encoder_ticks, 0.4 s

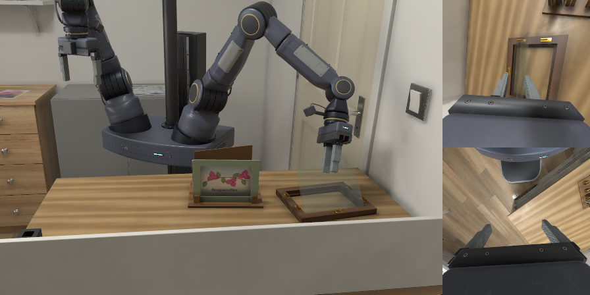R joints -28 14 9 92 -18 88 40, 369 -77 308, 0 0 -100, 0 100 0, 110. L joints 48 22 -40 88 50 57 14, 258 667 111, 49 6 -87, -71 -56 -44, 34. Torso joints 523. Base. Camera 1299 786 547, -86 -37 -35, -40 92 2
1726,2203,2150,3091,1844,3045,2504,110,2597,2298,1597,3052,2621,2691,2212,34,523,0,0,2048

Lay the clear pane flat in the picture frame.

1726,2202,2150,3091,1844,3045,2504,110,2637,2306,1616,3126,2671,2651,2112,34,523,0,0,2048
